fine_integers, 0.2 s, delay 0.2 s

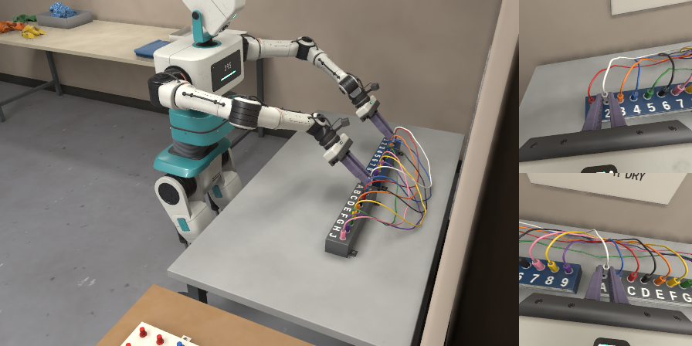R 681 -23 86, 76 0 -65, 0 -100 -1, 15. L 680 323 90, 71 0 -70, 0 -100 0, 15. Base. Camera 958 -1354 923, -39 76 -52, 90 44 -2
68097,-2277,8614,-28469,106,-13144,1457,68024,32260,8980,-28948,28,-12107,1456,0,0,0

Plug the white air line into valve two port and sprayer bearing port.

68119,-2304,7852,-28451,109,-13150,0,68036,32244,8187,-28946,24,-12124,49,-6,1,0
